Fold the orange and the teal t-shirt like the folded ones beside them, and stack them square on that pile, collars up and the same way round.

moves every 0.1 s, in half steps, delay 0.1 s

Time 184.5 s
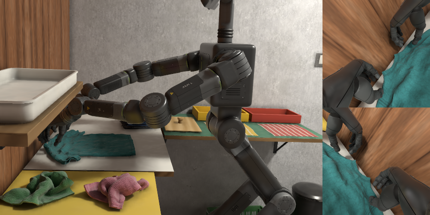C512 R391604619480597487418476449027t515526624i521568625m504567625r488568622l473570609e481540683 L396604578478597508591524466026t515474624i521432626m504433625r488432622l472430610e501558534

R548432515 L550432504
R554442514500504500500i500502500 L554440504500496500500
R555448512 L554450504500496500500
R559456513500504498500 L556456504500496498500
R561460513 L560460503e518496464
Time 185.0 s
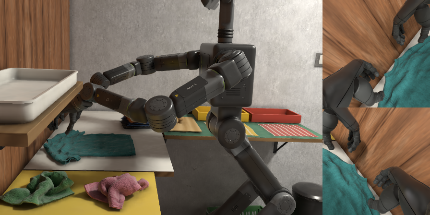C512 R402591623478597488416476452040t515519624i521574625m504574625r488574622l473576609e484532699 L407590579477597507592524470040t515481624i521425626m504426625r488425622l472424610e506558524

R565460514503502496500 L566460502498498498500
R569462514503502496500 L570464503499498496500
R573466513503502496500e522476542 L572466503499498496500
R577470514503502494500 L576470504499498494500
R579474514 L580472504499500494500
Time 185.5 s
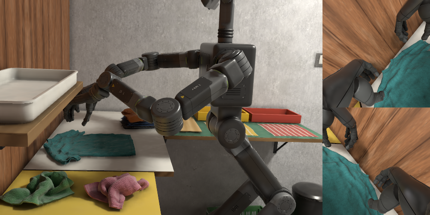C512 R419581627480598490414478454040t515519624i521574625m504574625r488575622l473576609e489527711 L424581580479598506594522472040t515481624i521425626m504426625r488425622l472424610e511558515

R583480515503500494500 L583478502499500494500
R581484514503500492500 L581484502499500494500
R553490508 L554490502
L522496501
R502500500 L502500500498500498500
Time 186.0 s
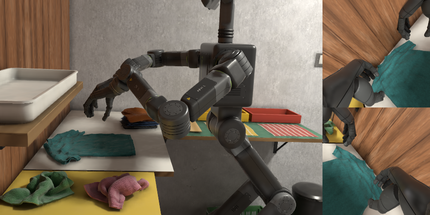C512 R438577631484598492413482454040t515519624i521574625m504574625r488575622l473577609e495525720 L443576581483598505594518473040t515481624i521425626m504426625r488425622l472424610e516559510

hold
hold
hold
R525522506503498494500 L531522507499500494500
R547548513506494489500 L556548515498500490500e517516496
